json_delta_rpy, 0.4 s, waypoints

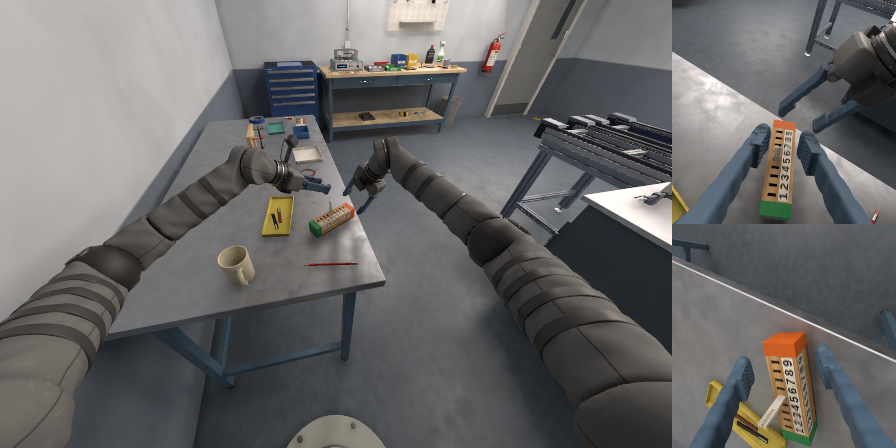R 761 -53 89, 35 29 -89, -67 -58 -45, 70. L 716 60 183, 54 -62 -57, -76 -65 -1, 32. Camera 103 2 582, 73 1 -68, 2 -100 0

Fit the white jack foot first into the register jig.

{"right": {"position": {"x": -16.1, "y": -14.6, "z": 41.7}, "rotation": {"roll": 0.4, "pitch": 0.3, "yaw": 0.1}}, "left": {"position": {"x": -4.0, "y": 4.9, "z": 10.0}, "rotation": {"roll": 0.0, "pitch": 0.3, "yaw": -0.2}}}
